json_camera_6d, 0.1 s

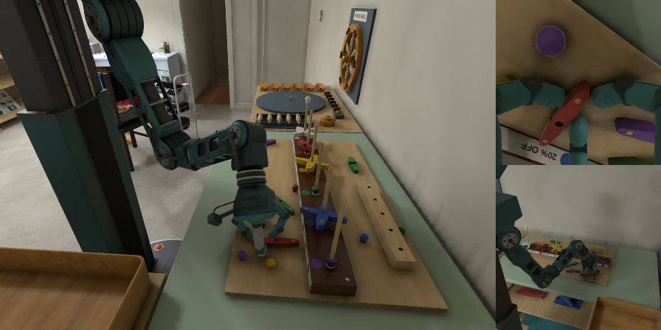R 35 176 611, 17 85 49, 4 -51 86, 29, tips 0 -23 136, 19 11 136, -20 11 136. Base. Camera 476, -1 -86 -51
{"arm": {"position": [0.035, 0.176, 0.611], "rotation": [-0.984, 0.129, 0.126, 0.044, -0.505, 0.862], "gripper": 0.029, "thumb": [0.000, -0.023, 0.136], "index": [0.019, 0.011, 0.136], "middle": [-0.020, 0.011, 0.136]}, "base": [0.000, 0.000, 0.000]}

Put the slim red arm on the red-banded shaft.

{"arm": {"position": [0.035, 0.176, 0.611], "rotation": [-0.984, 0.129, 0.126, 0.044, -0.505, 0.862], "gripper": 0.026, "thumb": [0.000, -0.020, 0.136], "index": [0.017, 0.010, 0.136], "middle": [-0.018, 0.010, 0.136]}, "base": [0.000, 0.000, 0.000]}
